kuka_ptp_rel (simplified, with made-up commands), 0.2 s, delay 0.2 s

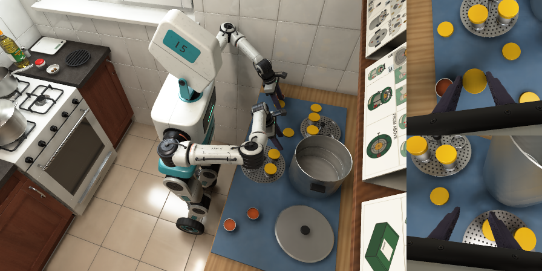R joints 97 -3 -106 94 -112 75 -83, 470 92 87, 46 4 -89, 10 -100 0, 70. L joints 98 84 -107 127 -112 64 -135, 440 347 93, 42 -3 -91, -7 -100 0, 58. Torso joints 390. Base. Camera 394 -747 1273, -22 54 -81, 96 26 -8

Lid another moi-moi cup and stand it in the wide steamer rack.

R: PTP_REL {A1 -1.07, A2 -1.13, A3 -0.05, A4 -3.60, A5 -0.17, A6 -4.88, A7 -8.88}
L: GRIP(48.3)
